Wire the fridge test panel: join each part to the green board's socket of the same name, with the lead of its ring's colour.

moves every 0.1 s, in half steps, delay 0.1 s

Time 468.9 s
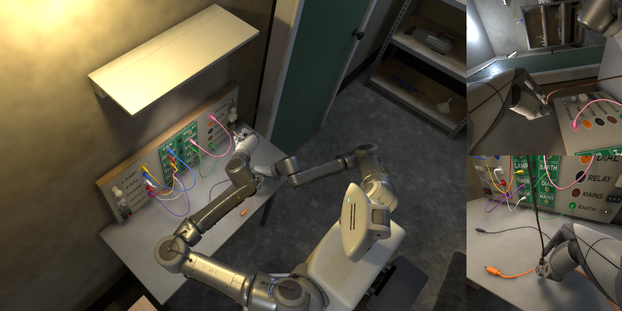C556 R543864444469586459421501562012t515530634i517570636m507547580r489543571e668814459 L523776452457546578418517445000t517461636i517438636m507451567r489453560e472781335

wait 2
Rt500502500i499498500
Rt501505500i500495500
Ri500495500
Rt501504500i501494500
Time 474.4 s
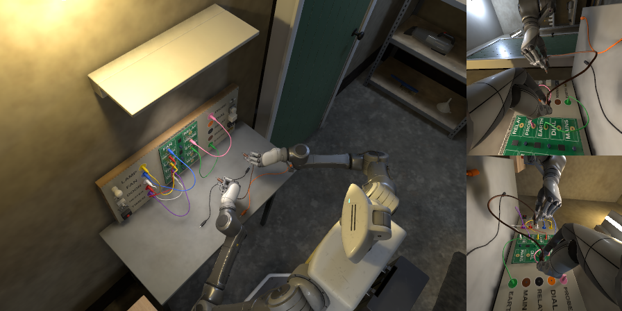C556 R537833466425544550435466432000t517539634i520560636m507549567r489547560e677817453 L509837434448544573434534433000t517461636i517438636m507451567r489453560e500840298

R485538510525502478500t509519493 L487570506473506521500t503482494i503518493
R481534516522502478500t510519493 L480560514476506521500t503480493i503519492
R472528527518500481500t510519493e438426554 L470550524481506516500t503477492i504521491
R456516539514500485500t510519493e429444544 L458534540486504512500t503475491i504522491
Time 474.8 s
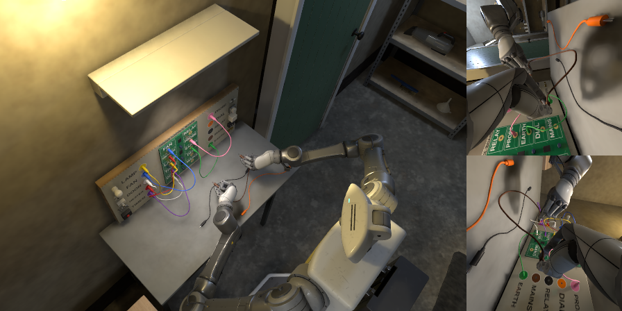C556 R533842470433545559430489429000t517539634i520560636m507549567r489547560e669803464 L504852437444548568427510432000t516461636i517439636m507451567r489453560e491833303

R441506551509500489500t510519493e426468530 L446520552489504507500t503475491
R435502554504500493500t510519493 L440508557492502505500t503476491
R434496556503500495500t510519493 L436500560496502502500t504476491
R437496551t510519493i501480491 L441500556497502501500
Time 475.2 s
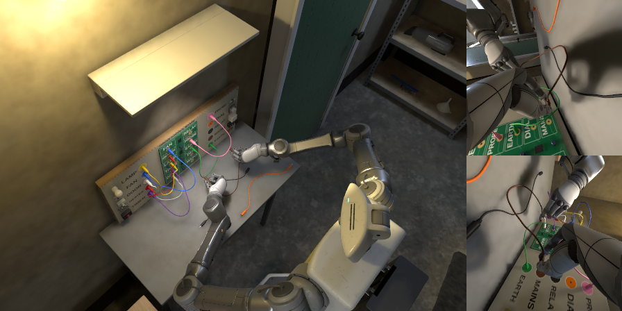C556 R521844483436546562430498429000t517539634i520560636m507549567r489547560e654796471 L492856449443549565425501433000t517461635i520439636m507451567r489453560e486824314

R443496545t510519493 L449498551
R450496533t502518493 L461496546t503475491
R455496520t501517494i495481492 L474496540t503475491
R462494505t501517494i494482492 L489496533t503475491
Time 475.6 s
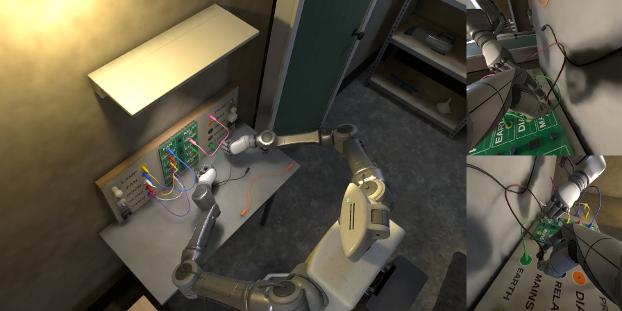C556 R508844492436546562430499428000t517540633i527559636m507549567r489547560e642798471 L482857461443550565425500434000t517461635i520439636m507451567r489453560e484817325

R468496490t501514495i495483493 L504496528t503475490
R478496487503500499500t501516494i501480492 L510498518t502481494i500517494
R492498490t502517494 L506496506t502486496i500512496
Rt502517494i504480492 Lt502486496
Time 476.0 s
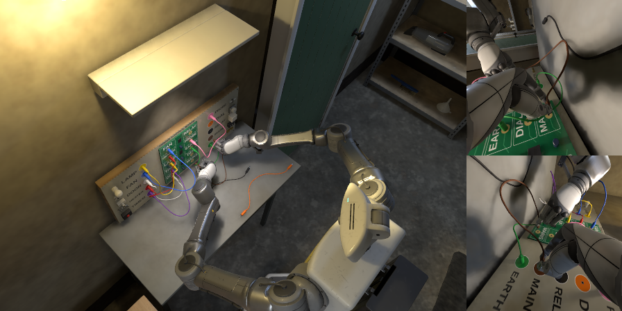C556 R502843492436546562430500428000t517539634i517561636m507549567r489547560e635798471 L482857467443550565425500434000t517460636i517438636m507451567r489453560e486816332

Rt502518494 Lt502486496
Rt502519494i504479492 Lt502485496
R498498499498498499500t502519493i502479491 L498498499
R495500504495496497500t502519493 L493498503499502502500
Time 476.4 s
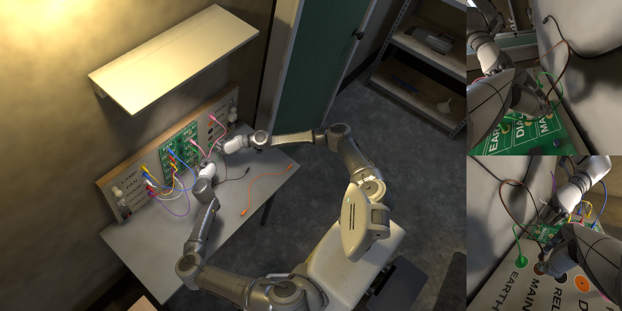C556 R502843491436546562430500428000t517539634i523560636m507549567r489547560e634798471 L482856467443550565425501434000t517461636i518438637m507451567r489453560e486816332

R494498506495496497500t502519493 L492498505499504502500
R492496505498498496500t502518493i492483492 L492500502
R492496505t502518494 L493498503
R493496503t502518494 L493496503
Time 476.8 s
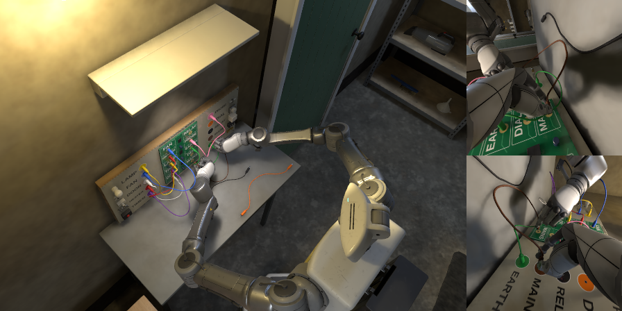C556 R501844493436549559432500427000t517540634i525559636m507549567r489547560e632797472 L480857468444550566424500435000t517461636i518438637m507451567r489453560e485814334

R495496504t502517494i498481492 L496498502
Rt502520493i500479491 Lt502484495i501515495
Rt502520493 L497500501t502482494i502517494
Rt502520493 Lt503480493i503519493
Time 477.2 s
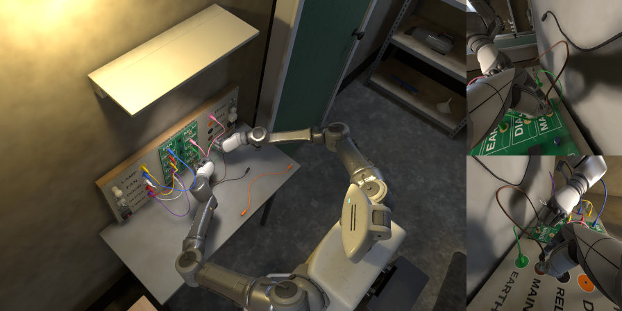C556 R501844493436549559432500427000t516538634i519559636m507549567r489547560e631797472 L480856469444550566424500435000t517460636i517438637m507451567r489453560e486813335

Rt502521492 Lt503477492i504521492
Rt502521492 Lt503476491i504523491
R498498503t502521492 Lt503475490i503525490
R502498501t502522492 L496500502t503475490
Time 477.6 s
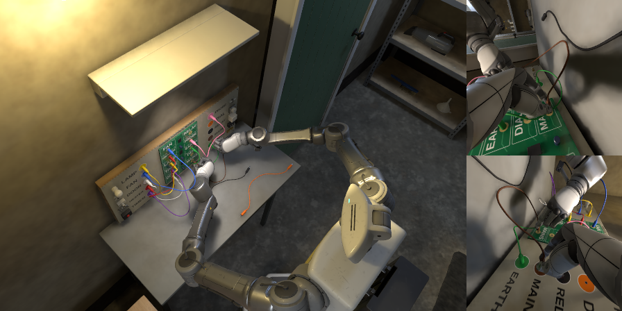C556 R500844493436550559432500427000t516537634i518559635m507549567r489547560e631797472 L479856469444550566424500435000t517459636i523438637m507451567r489453560e486813335

R505498499t502522492 L495500504t503475490
R508498495t502522492 L493498503t503476491
R509498489t502522492 L492498502t503476491
R509496489t502522492 L491498504t503476491
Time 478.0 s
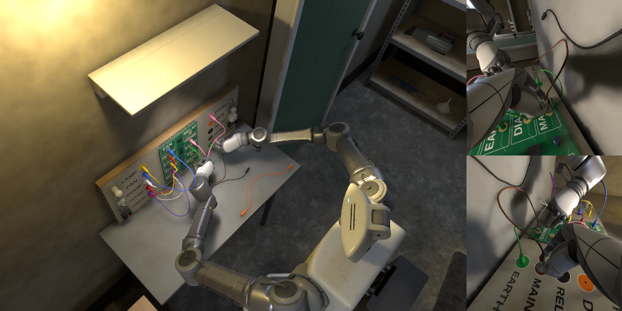C556 R502844492436549559432500427000t516537634i518559636m507549567r489547560e632796472 L479856469444550566424500435000t517458635i519437637m507451567r489453560e486813335

R509496489t502522492 L493500503t503476491
R509498489t502522492 L491498504t503476491
R505498491t502522492 Lt503476491
Rt502522492 Lt503476491
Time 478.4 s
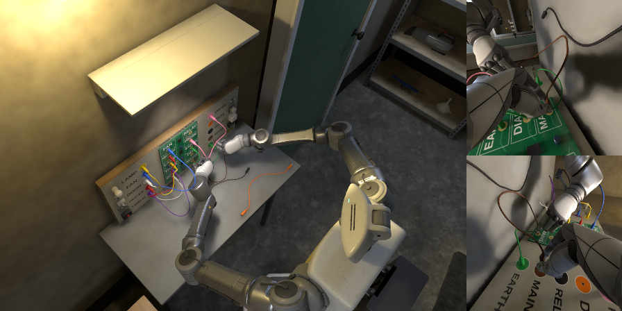C556 R504844490436549559432500427000t516537634i518559636m507549567r489547560e634795472 L479856470444550566424500435000t517458635i519437637m507451567r489453560e486812336

Rt502522492 Lt502480492i502522491m500500502r500500501
Rt502522492 L496500500t501492496i501511495m500501506r500502505
Rt502522492 Lt499504499i499499498m500503508r500500507
Rt502522492 Lt499507499i500495499m500501506r500502509
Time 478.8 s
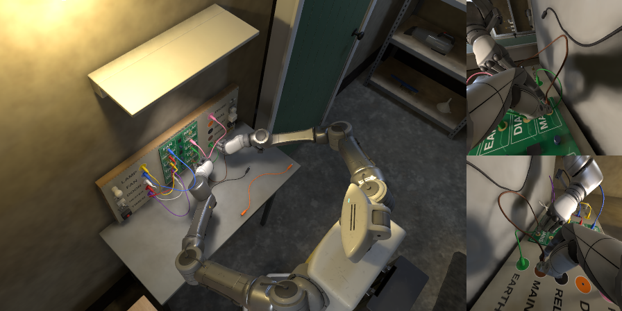C556 R504844491436549559432500427000t516537634i518559636m507549567r489547560e635795472 L479856470444550566424500435000t517460635i517437636m507452571r489455563e486812336

Rt502522492 Lt499508499i499494499
Rt502522492 Lt499506500i499495500m500500502r500502504
Rt502522492 Lt499502500i499498500m499500502
Rt502522492 Lm499500502
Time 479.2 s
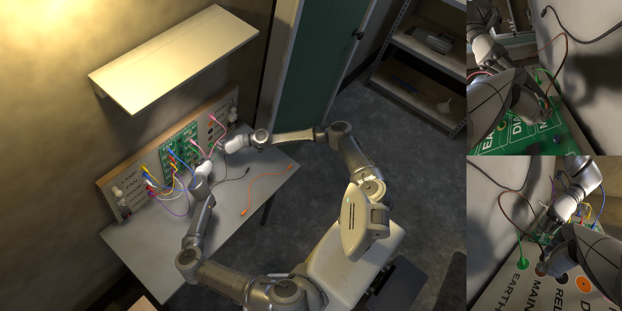C556 R504844491436549559432500427000t516537634i518559636m507549567r489547560e635795472 L478857470444550566424500435009t516468634i517431635m507453576r489456571e486812336

Rt502522492 Lt500499500i500501500m500500502
Rt502522492 L508500495502496501500m500500502
Rt502522492 L515502490503490502500m500500503
Rt502522492 L521502489502486504500
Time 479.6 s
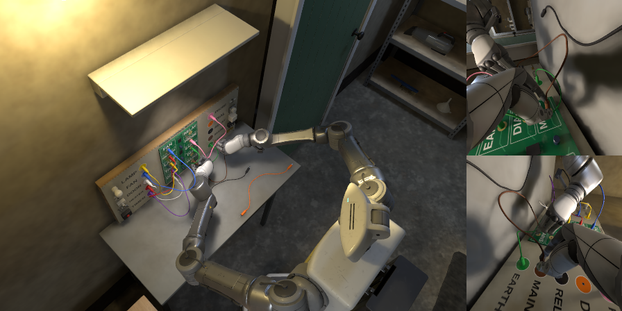C556 R503844491436549559432500427000t516537634i518559636m507549567r489547560e635795472 L479857470442549565425500434009t516467634i517432635m507453579r489457571e486814336

Rt502522492 L521502489504484505500
Rt502522492 L513500489503488502500
Rt502522492 L506500494502494501500
Rt502522492
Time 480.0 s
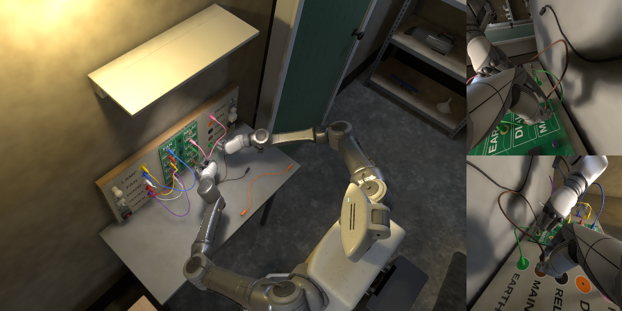C556 R504844491436549559432500427000t516537634i518559636m507549567r489547560e635795472 L482857468435547560432500427008t516467634i517432635m507453580r489457571e493823334

Rt502522492
Rt502522492 L502496497t500497500i500503500
Rt502522492 L502496497t501496500i500504500
Rt502522492 Li500504500
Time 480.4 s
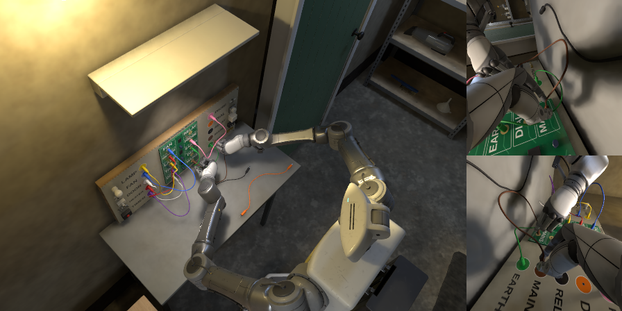C556 R504844491436549559432500427000t516537634i518559636m507549567r489547560e635795472 L482857468435547560432499427007t516466634i517433635m507453580r489457571e493823334

Rt502522492 Lt501496500i501505500
Rt502522492 Lt501496500i501505500
Rt502522492 Li501505500
Rt502522492 Lt500496500i500505500
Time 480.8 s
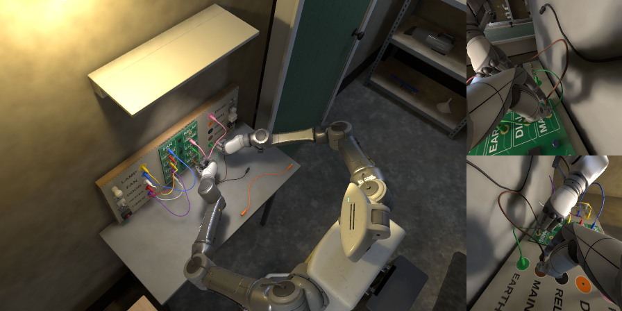C556 R504844491436549559432500427000t516537634i518559636m507549567r489547560e635795472 L482857468435547560432499427000t517461634i518439636m507453580r489457571e493823334

Rt502522492 Lt500501500i500505500
Rt502522492 Lt500498499i500502499
Rt502522492 Lt501493498i501507497m500500498r500500499
Rt502522492 Lt501487497i502511496m500500496r500500497
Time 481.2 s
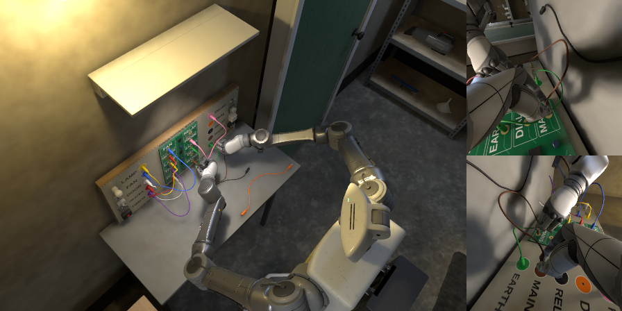C556 R504844491436549559432500427000t516537634i518559636m507549567r489547560e635795472 L482857468435547560432499427000t517461634i518442636m507453580r489457571e493823334

Rt502522492 Lt501486496i502512496
Rt502522492 L498498499t501487496m500500497r500500497
Rt502522492 L495498501t501487496i502512496m500500497r500500497
Rt502522492 L489498503t501486496i502513495m500500497r500500497
